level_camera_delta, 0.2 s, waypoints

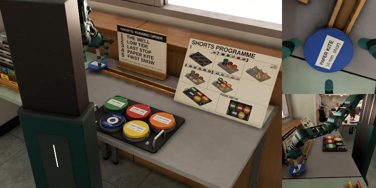R -261 899 1792, 0 100 0, -68 0 -73, 116, tips 0 -66 152, 58 33 152, -58 33 152. Base. Camera 954, -1 53 85, 100 2 0

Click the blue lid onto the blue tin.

R500500500500500500501t500500500i500500500m501500500 B500500500
